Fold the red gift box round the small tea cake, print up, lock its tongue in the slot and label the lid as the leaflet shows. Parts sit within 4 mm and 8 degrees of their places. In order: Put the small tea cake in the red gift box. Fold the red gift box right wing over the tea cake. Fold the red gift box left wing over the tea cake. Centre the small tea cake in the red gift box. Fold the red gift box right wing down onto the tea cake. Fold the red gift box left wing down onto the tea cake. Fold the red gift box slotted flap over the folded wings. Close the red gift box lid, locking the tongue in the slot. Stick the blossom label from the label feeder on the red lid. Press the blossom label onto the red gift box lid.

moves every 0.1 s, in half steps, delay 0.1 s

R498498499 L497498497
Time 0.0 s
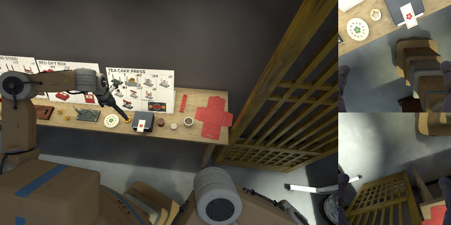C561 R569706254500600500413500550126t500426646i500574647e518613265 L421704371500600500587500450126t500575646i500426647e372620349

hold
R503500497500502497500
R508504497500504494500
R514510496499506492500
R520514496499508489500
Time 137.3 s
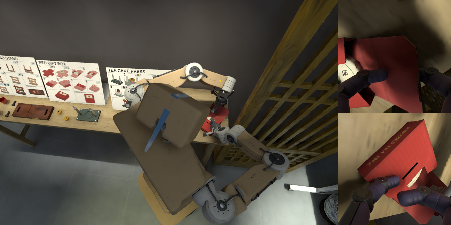C561 R552776377490583554484445582000t500500646i500511608e592697299 L565779409497600498576504565022t500523629i500485630e518685410

L475470486507510492500t500495501i500499502
L475470486507512492500t500501502i500496505
L475472486507512492500t500495498i500504501
L472476481504512493500t500499501i500494503
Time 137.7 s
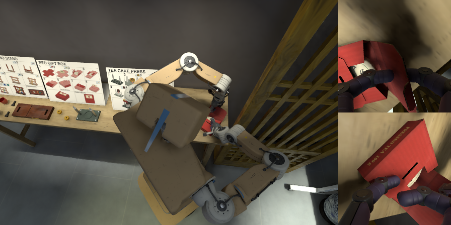C561 R552776377490583554484445582000t500500646i500511608e592697299 L560773407503600502581496558008t500516629i500491628e512677418

L470482477502512494500t500499502
L467484474504510495500i500492503
L468488475504508495500t500500501
L482494484t500499501
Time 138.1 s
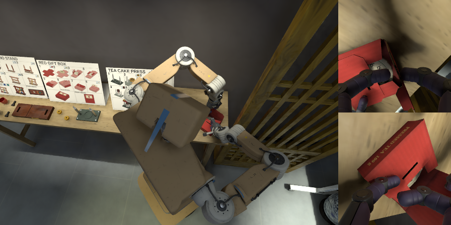C561 R552776377490583554484445582000t500500646i500511608e592696299 L554769402509599505585490551012t500515630i500487630e508673423

hold
Lt500499500
R498498499500500500500t500490505 L498498499500500500500t500499499
hold
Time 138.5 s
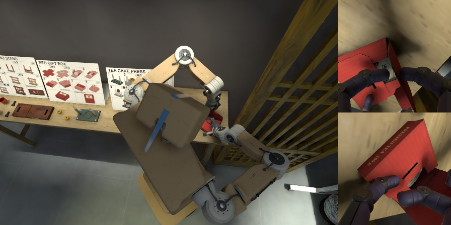C561 R552776377490583554484445582000t500500646i500511608e592696299 L553769401509599506586489550013t500515631i500486631e508672423

Rt500491504
Rt500492503
Rt500493503 Lt500500499
R500504497 L494498492501500498500
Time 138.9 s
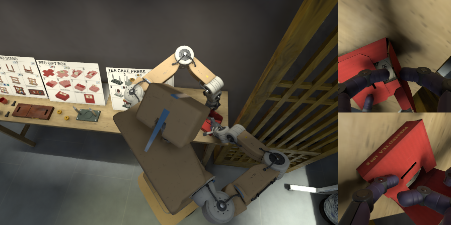C561 R552775377490583554484445582000t500498647i500511608e592696299 L552769401509599506586489550012t500514631i500486631e508672423

R500506497 L483500480504498495500
R500508497t500494502 L475502471504498493500t500499499
L473506467504498493500
R498506499 L474510469504500493500
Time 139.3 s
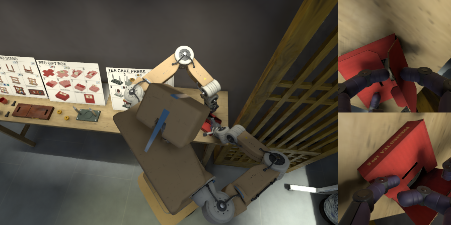C561 R552776377490583554484445582000t500500646i500511608e592697299 L549770397513599508585485551014t500516631i500486631e507673424

L478514473504500493500
L481516479504500493500t500498499
L485518484504500493500t500498499
Rt500492504 L488518487505500494500
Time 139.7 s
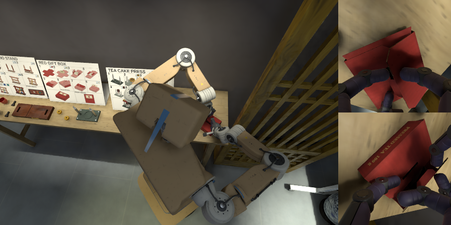C561 R552776377490583554484445582000t500500646i500511608e592697299 L545773392519598511584478550013t500515630i500486631e509675422

hold
L497500497
hold
hold
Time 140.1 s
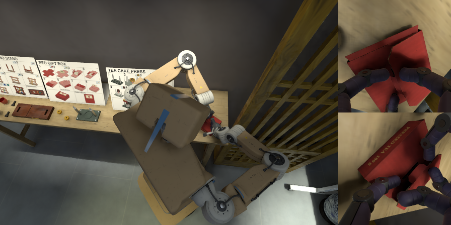C561 R552776377490583554484445582000t500501646i500511608e592697299 L544775391521597513583476550012t500514629i500486631e510677421

hold
Rt500491504
L500498500t500500501
hold
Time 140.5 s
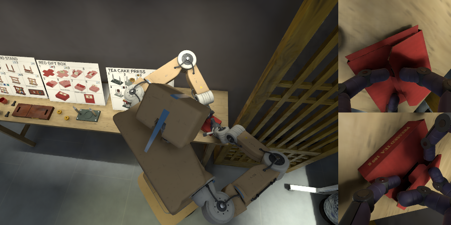C561 R552776377490583554484445582000t500501646i500511608e592697299 L544775391521597513583476550012t500514629i500486631e510677421

hold
L502504504501500496500
L505508507502500494500
L503508508
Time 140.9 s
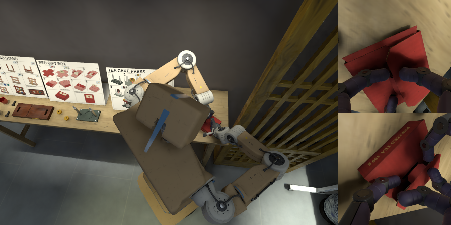C561 R552776377490583554484445582000t500500646i500511608e592697299 L545776392522597513583474550012t500514630i500486631e510677421

L505506507500500500500t500501501
L503504505498500506500i500501500
L502502504496500507500
L502500501496500505500t500501501
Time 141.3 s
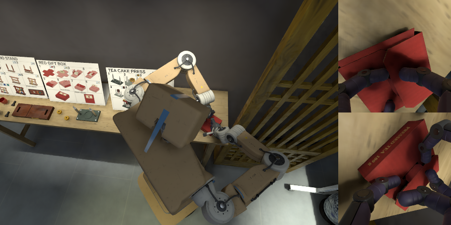C561 R552776377490583554484445582000t500500646i500511608e592697299 L546777393521597512583476550013t500514630i500485631e510679422

Rt500490504 Li500502499
L498498499t500502501
hold
hold
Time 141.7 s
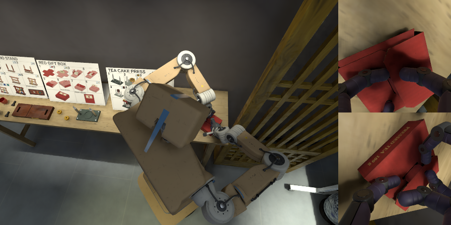C561 R552776377490583554484445582000t500500646i500511608e592697299 L546778393519598511584478550012t500515630i500486631e509679422

L498500499499500504500
L498500499496500507500
L498500499494500510500
L498500499495500509500i500499500
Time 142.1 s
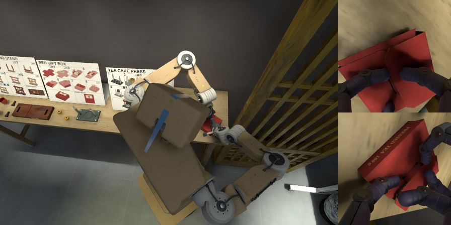C561 R552776377490583554484445582000t500500646i500511608e592697299 L546778393515598509584482551012t500515630i500486630e510679422

L500500500496500505500
Lt500499500
hold
hold
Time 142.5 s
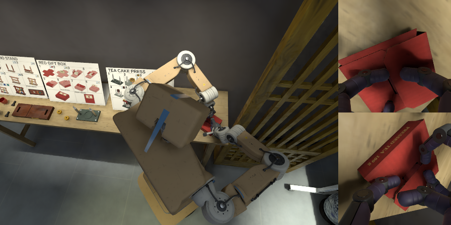C561 R552776377490583554484445582000t500500646i500511608e592697299 L546778393512599507585486551013t500515630i500485631e509679423

Li500501500
L496498499500500503500
L494500498496500507500
L495502496492500512500
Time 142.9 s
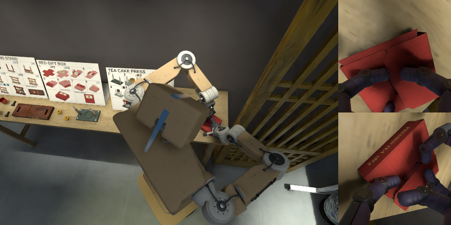C561 R552776377490583554484445582000t500500646i500511608e592697299 L546778393510599506585488551012t500514630i500486631e509679422

L495502493491500516500
L494500492489500519500
L492502493484500528500
L492502493484500528500t500501501
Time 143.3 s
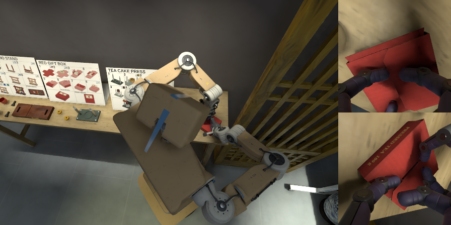C561 R552776377490583554484445582000t500500646i500511608e592697299 L545779392497600498586503552012t500514629i500486632e510680421

L492502493488500516500i500501498
Lt500502503
L494502498499500502500t500502503
hold
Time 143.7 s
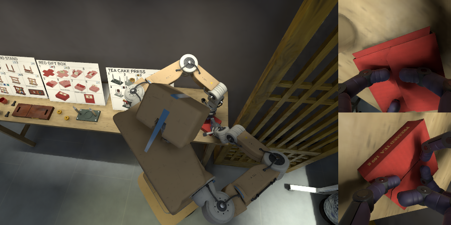C561 R552776377490583554484445582000t500500646i500511608e592697299 L544779391487599491585516551011t500514629i500486630e512682419

Lt500502503
hold
R498506499 L496498499t500514504i500488501
R498508499 L496486499500504500500t500527506i500476507
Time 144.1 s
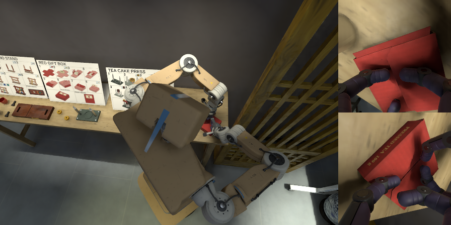C561 R552776377490583554484445582000t500500646i500511608e592697299 L544778391487599491585516551012t500515629i500486630e512681419

L497476503501512493500t500536509i500478508
L495478509500522484500t500530506
L494480513500532479500t500514503e473470532
L494482513498536475500t500499501
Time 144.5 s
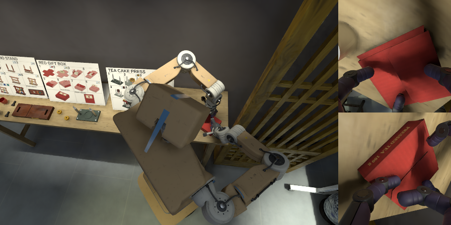C561 R552776377490583554484445582000t500500646i500511608e592697299 L543775392493600493591509540072t500552638i500463638e510678422

L494484513498536475500t500488500
L492486512500536476500t500488499
L494488513500536476500t500491499
L494492510501536477500
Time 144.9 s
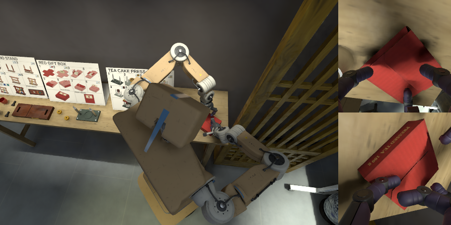C561 R552776377490583554484445582000t500500646i500511608e592697299 L543772395510599492599491513062t500541638i500463638e502674430

L493496508502534476500
L493502508505534476500
L495508506507534474500
L495514503507534474500
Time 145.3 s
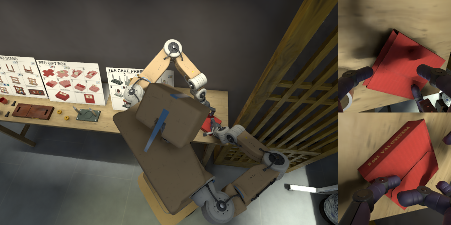C561 R552776377490583554484445582000t500500646i500511608e592697299 L542772397526596490595473486059t500538638i500463638e494674437

L496522502507526480500
L499530502505514488500
L501526498501504496500
L500514497
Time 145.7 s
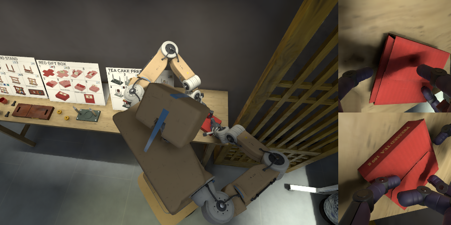C561 R552776377490583554484445582000t500500646i500511608e592697299 L542776398535593489588463470059t500538638i500463638e489680441

Rt500489505
hold
hold
hold
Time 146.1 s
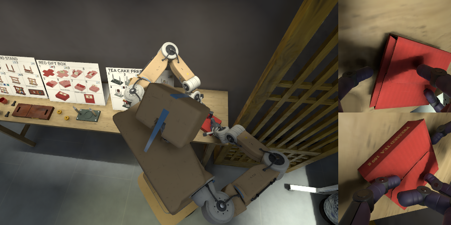C561 R552776377490583554484445582000t500500646i500511608e592697299 L542779397536593488588463470059t500538638i500463638e489682441

hold
L500496497
hold
hold
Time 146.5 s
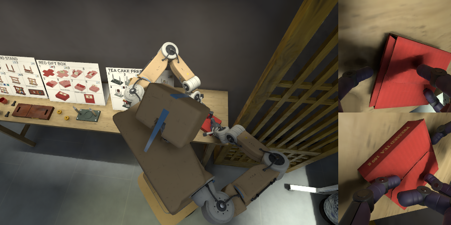C561 R552776377490583554484445582000t500500646i500511608e592697299 L542778397536593488588463470059t500538638i500463638e489682441

hold
L504498495
L508498491
L509496489
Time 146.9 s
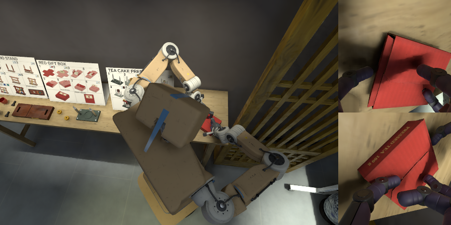C561 R552776377490583554484445582000t500500646i500511608e592697299 L543778397536593488588463470059t500538638i500463638e489682440

L509496489
L510496488
L509498489
L507498492
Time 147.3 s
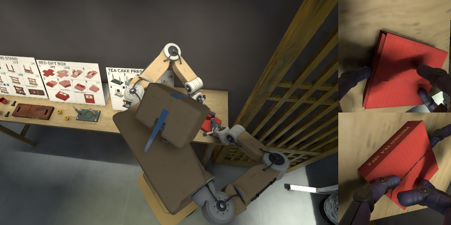C561 R552776377490583554484445582000t500500646i500511608e592697299 L545778395535593488588463470062t500538638i500460638e492682439

hold
L501498496498500499500
Rt500488505 Li500505501
Li500506501
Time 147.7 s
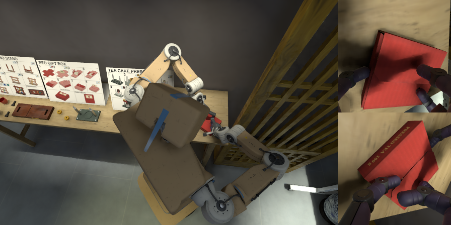C561 R552776377490583554484445582000t500500646i500511608e592697299 L545778395535593488588463470063t500538638i500459638e492682438

L502498494
L504498493i500507500
L508498491
L509498489i500508500
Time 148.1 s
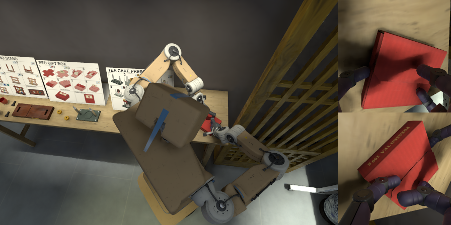C561 R552776377490583554484445582000t500500646i500511608e592697299 L545778395535593488588463470063t500538638i500459639e493682438

L509498489i500509500
Li500510500
Li500509499
Li500509499
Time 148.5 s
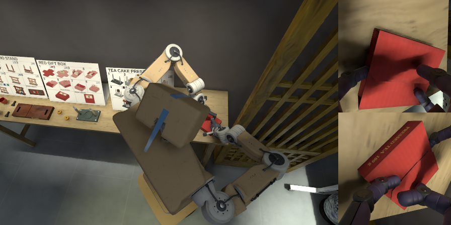C561 R552776377490583554484445582000t500500646i500511608e592697299 L546778393535593488588463470062t500538638i500460639e494682438

Li500509499
Li500509499
hold
hold
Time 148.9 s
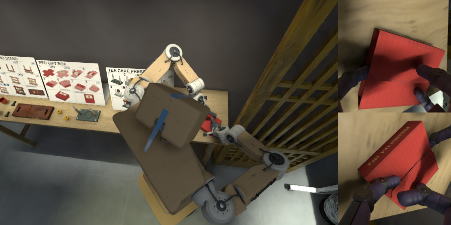C561 R552776377490583554484445582000t500500646i500511608e592697299 L546778393535593488588463470061t500538638i500461639e494682438

hold
Li500509498
hold
hold
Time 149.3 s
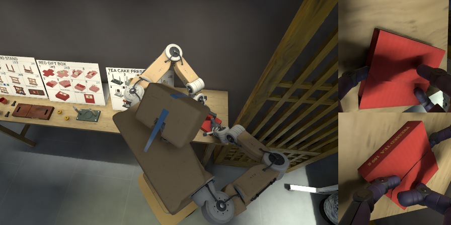C561 R552776377490583554484445582000t500500646i500511608e592697299 L546778393535593488588463470060t500538638i500462639e494682438

hold
hold
hold
hold
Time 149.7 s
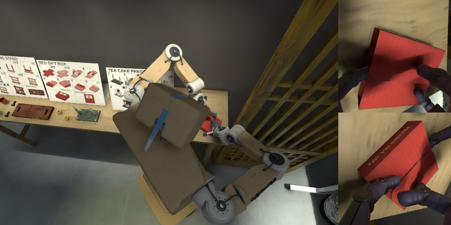C561 R552776377490583554484445582000t500500646i500511608e592697299 L546778393535593488588463470059t500538638i500463638e494682438

Li500507499
hold
hold
Rt500487505
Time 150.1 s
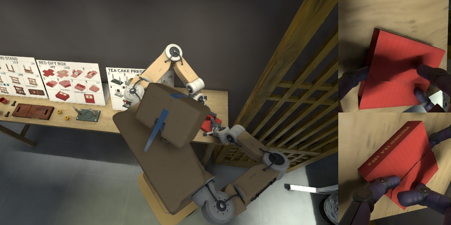C561 R552776377490583554484445582000t500500646i500511608e592697299 L546778393535593488588463470059t500538638i500463638e494682438

L500496497
L498496499
L497498500i500506499
L497498500e500496500
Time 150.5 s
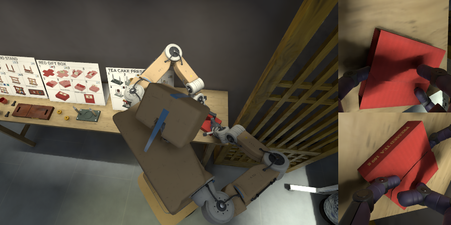C561 R552776377490583554484445582000t500500646i500511608e592697299 L546778394535593488588463470058t500538638i500464638e493682438

L496496502i500504499
Rt500488505 L496496502i500503500
L495496503i500502500
L495498503i500501500
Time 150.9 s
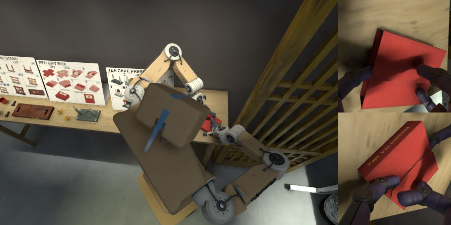C561 R552776377490583554484445582000t500500646i500511608e592697299 L545778394536593488588462470056t500538638i500466638e493681438

L496498502
L495498503i500499500
L489498506
L487498510i500497500
